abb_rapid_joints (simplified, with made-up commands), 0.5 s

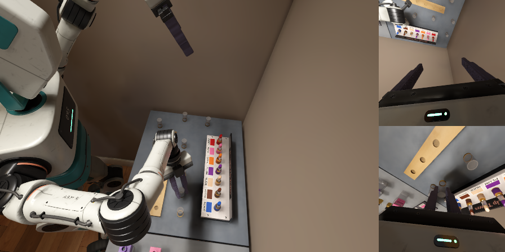R joints 111 30 -123 105 -92 85 -35, 468 -243 71, 12 -40 -91, 96 28 0, 24. L joints 139 -3 -85 35 98 -108 40, 533 39 550, 50 0 -87, 0 100 0, 128. Torso joints 317. Base. Camera 383 -514 858, 21 58 -79, 96 -28 5
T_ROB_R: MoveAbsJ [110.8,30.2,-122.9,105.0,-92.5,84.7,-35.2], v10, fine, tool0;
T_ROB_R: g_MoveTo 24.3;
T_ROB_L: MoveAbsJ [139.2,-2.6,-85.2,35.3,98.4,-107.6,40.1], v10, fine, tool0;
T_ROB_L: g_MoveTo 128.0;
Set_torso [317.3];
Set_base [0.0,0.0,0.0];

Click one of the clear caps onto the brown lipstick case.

T_ROB_R: MoveAbsJ [112.1,26.9,-119.4,82.1,-88.5,88.6,-55.9], v300, fine, tool0;
T_ROB_R: g_MoveTo 0.0;
